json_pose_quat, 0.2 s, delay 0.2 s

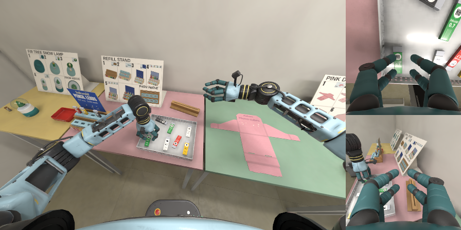R 575 -158 249, 43 86 -26, 90 -43 5, 16, tips 19 -16 131, 19 16 131, -19 16 132, -19 -16 131. L 446 126 47, 0 -4 -100, -11 -99 4, 27, tips 19 22 131, 19 -22 131, -19 -22 131, -19 22 131. Base. Head 1 49. Camera 132 0 584, 65 1 -76, 1 -100 0
{"right": {"position": [0.575, -0.158, 0.249], "rotation": [0.307, -0.664, -0.434, -0.526], "gripper": 0.016, "thumb": [0.019, -0.016, 0.131], "index": [0.019, 0.016, 0.131], "middle": [-0.019, 0.016, 0.132], "ring": [-0.019, -0.016, 0.131]}, "left": {"position": [0.446, 0.126, 0.047], "rotation": [0.020, 0.998, -0.055, 0.000], "gripper": 0.027, "thumb": [0.019, 0.022, 0.131], "index": [0.019, -0.022, 0.131], "middle": [-0.019, -0.022, 0.131], "ring": [-0.019, 0.022, 0.131]}, "base": [0.000, 0.000, 0.000], "head": [0.009, 0.861]}

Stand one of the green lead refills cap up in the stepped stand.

{"right": {"thumb": [0.019, -0.017, 0.131], "index": [0.019, 0.017, 0.131]}, "left": {"position": [0.439, 0.118, 0.027], "rotation": [0.034, 0.998, -0.053, 0.000], "thumb": [0.019, 0.021, 0.131], "middle": [-0.019, -0.021, 0.131]}}
